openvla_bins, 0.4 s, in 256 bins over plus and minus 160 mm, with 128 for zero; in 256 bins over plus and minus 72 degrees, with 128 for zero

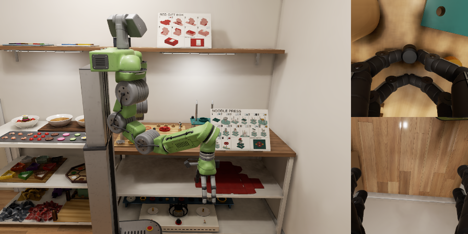R 123 304 1019, -2 95 30, -11 -30 95, 126, tips 18 -74 147, 18 74 147, -18 74 147, -18 -74 147. L -334 127 1949, -2 95 30, -16 -30 94, 13, tips 19 14 145, 18 -15 145, -18 -5 141, -18 4 141. Base. Camera 1522, 1 -95 -30

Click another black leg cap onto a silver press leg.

128 128 128 128 128 128 255 128 128 128 128 128 128 128 128 128 128 128 128 149 105 119 128 134 130 0 127 127 128 128 129 127 128 128 128 128 128 128 128 128 128
